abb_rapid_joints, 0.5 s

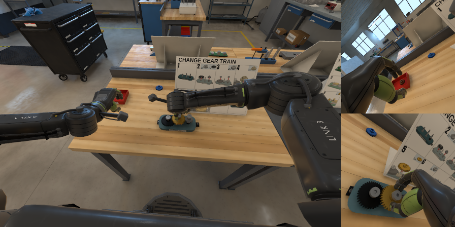R joints 91 13 -108 98 52 -82 110, 501 -4 76, 0 1 -100, 96 -27 0, 33, tips 15 23 124, 24 70 125, 7 71 125, -10 40 63, -21 39 58. L joints 97 72 -117 138 5 -68 98, 475 264 172, 50 4 -86, -86 -7 -50, 34, tips 15 -22 124, 23 -72 126, 6 -72 126, -10 -41 66, -21 -39 59. Torso joints 455. Base. Head 4 50. Camera 100 8 570, 64 4 -77, 7 -100 0
T_ROB_R: MoveAbsJ [90.8,12.7,-107.9,98.2,51.7,-82.1,109.6], vmax, fine, tool0;
T_ROB_R: g_MoveTo 32.9;
T_ROB_R: Set_thumb [15.0,22.8,124.3];
T_ROB_R: Set_index [23.9,70.3,125.0];
T_ROB_R: Set_middle [6.6,71.1,125.2];
T_ROB_R: Set_ring [-10.0,40.3,62.6];
T_ROB_R: Set_little [-21.4,39.0,58.0];
T_ROB_L: MoveAbsJ [97.1,71.7,-116.6,137.8,5.5,-68.0,97.5], vmax, fine, tool0;
T_ROB_L: g_MoveTo 34.4;
T_ROB_L: Set_thumb [15.0,-22.2,124.4];
T_ROB_L: Set_index [23.4,-71.7,125.8];
T_ROB_L: Set_middle [6.1,-71.5,125.6];
T_ROB_L: Set_ring [-9.8,-40.6,66.3];
T_ROB_L: Set_little [-21.5,-39.1,59.4];
Set_torso [455.3];
Set_base [0.0,0.0,0.0];
Set_head [4.1,50.0];

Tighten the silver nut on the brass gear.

T_ROB_R: MoveAbsJ [97.0,24.7,-116.7,100.5,59.5,-38.0,55.1], vmax, fine, tool0;
T_ROB_R: Set_thumb [15.1,22.7,124.3];
T_ROB_R: Set_index [23.9,71.1,125.1];
T_ROB_R: Set_middle [6.6,71.9,124.6];
T_ROB_R: Set_ring [-10.0,40.3,65.4];
T_ROB_R: Set_little [-20.9,38.9,59.2];
T_ROB_L: MoveAbsJ [96.6,71.7,-116.8,137.6,4.7,-67.8,98.0], vmax, fine, tool0;
T_ROB_L: g_MoveTo 34.3;
T_ROB_L: Set_thumb [15.0,-21.7,124.4];
T_ROB_L: Set_middle [6.1,-72.3,125.6];
T_ROB_L: Set_ring [-9.8,-40.6,66.4];
T_ROB_L: Set_little [-20.9,-39.4,58.5];
Set_torso [458.7];
Set_base [-0.2,-0.1,0.0];
